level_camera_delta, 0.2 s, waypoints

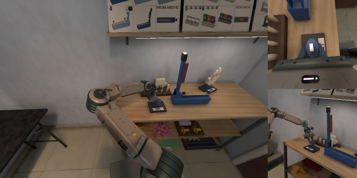R 202 635 561, 55 83 5, 10 0 -100, 37. Base. Camera 704, 0 66 75, 100 0 0

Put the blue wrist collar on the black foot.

R500513499500500500463 B500500500
